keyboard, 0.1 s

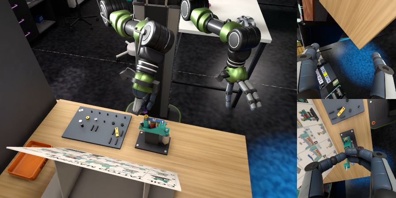R -11 490 422, -2 100 -4, 45 4 89, 1, tips 0 -9 129, 12 6 129, -12 11 132. L 343 525 480, 21 72 -66, -21 69 69, 126, tips 0 75 145, 12 -74 147, -12 -74 147. Base. Camera 1533, 1 72 69, 100 -1 0

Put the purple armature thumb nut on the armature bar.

R> d4 f6 s1 x1
